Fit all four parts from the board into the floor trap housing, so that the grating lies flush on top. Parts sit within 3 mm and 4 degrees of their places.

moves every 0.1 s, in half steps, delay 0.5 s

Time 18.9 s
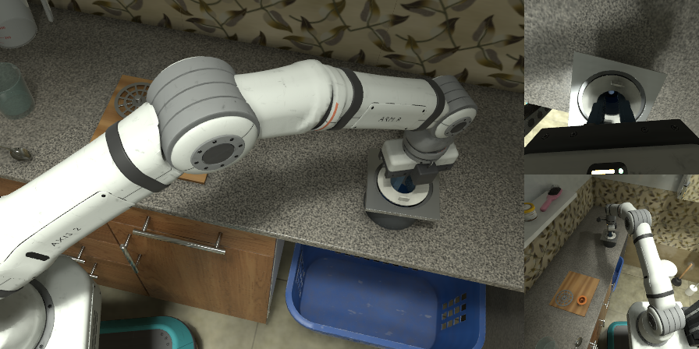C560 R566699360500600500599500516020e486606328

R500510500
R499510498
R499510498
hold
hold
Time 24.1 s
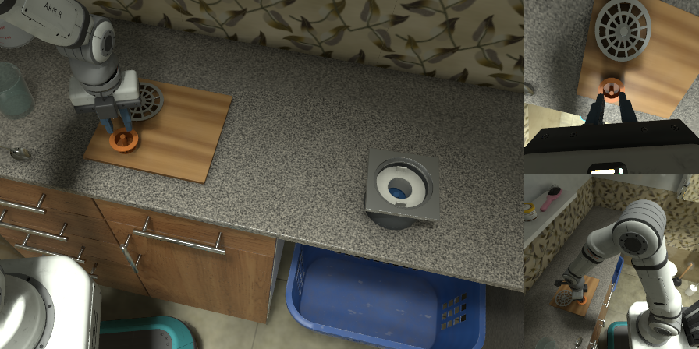C560 R435698390500600500599500516024e419565339

R500522500
R500514500
R500506500
hold
hold
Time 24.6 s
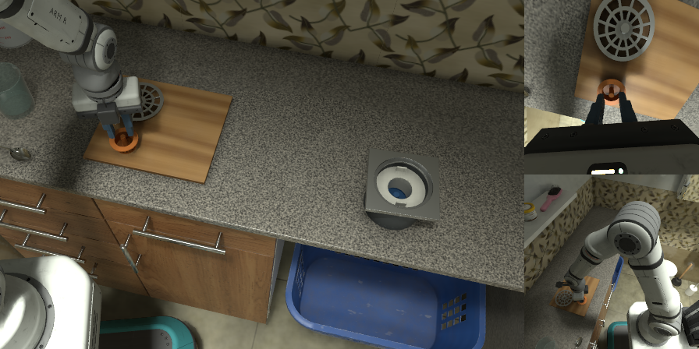C560 R435704390500600500599500516024e420567344

R500500500500500500476
hold
hold
hold
hold
hold
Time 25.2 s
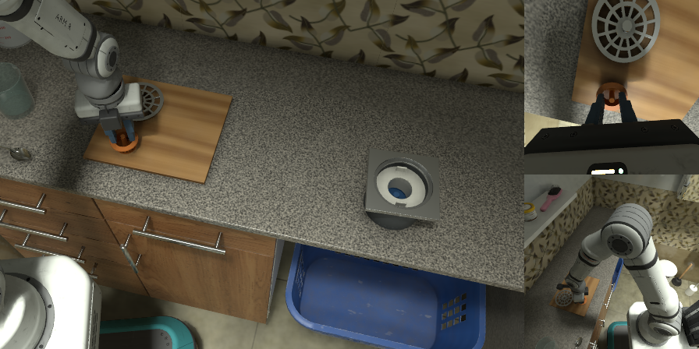C560 R435706390500600500599500516024e421568345

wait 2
R502492499
R504482499500498500500
R517458495502492499500
R535436493502488499500
R556426485500490500500
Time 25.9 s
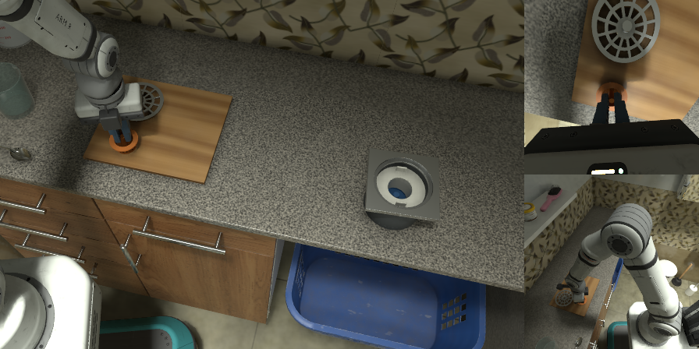C560 R435706390500600500599500516009e421568345

R572428483
R584438482
R594452480
R600472478
R604488477
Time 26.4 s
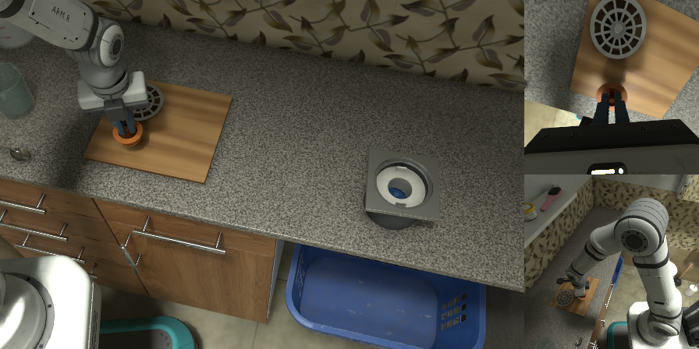C560 R442694388500600501597500522009e421563335

R604498477
R604502477
R605502477
R605502477
R603502475
